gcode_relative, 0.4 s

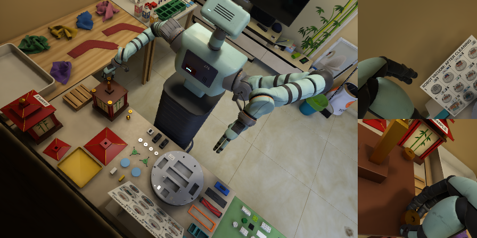R 225 -479 194, 1 2 -100, 88 -48 0, 17, tips 13 24 104, 21 54 106, 5 55 105. L 362 293 641, 1 0 -100, -100 -1 -1, 81, tips 13 10 103, 18 -89 104, 3 -90 105. Base. Camera 816 234 1320, -51 -15 -85, -59 78 22

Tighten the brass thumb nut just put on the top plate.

T1 G91 G1 X1.4 Y0.4 Z0.3 A-0.1 B0.0 C-24.7 S2.2
T1 M100 (index) -0.7 -1.2 -0.9
T1 M100 (middle) -0.6 -1.2 -0.5
T2 G91 G1 X2.3 Y0.7 Z-0.7
